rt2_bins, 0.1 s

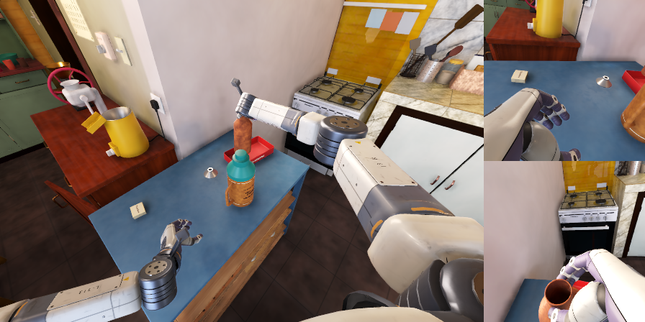R 849 -318 1038, 65 22 -73, 32 -95 0, 35, tips 16 21 124, 24 71 126, 7 71 125, -10 43 56, -22 42 51. L 464 11 882, 34 -62 -71, -88 -48 0, 44, tips 15 -17 124, 21 -76 125, 4 -76 125, -13 -77 121, -28 -79 109. Base. Head -21 43. Camera 128 -30 1471, 68 -26 -68, -36 -93 0

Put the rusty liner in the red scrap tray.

0 128 127 120 128 128 128 202 128 128 128 128 128 128 128 128 128 128 128 128 128 128 128 128 128 128 128 128 128 138 128 128 128 128 128 128 128 128 128 128 128 128 128 128 128 128 128 128 128 128
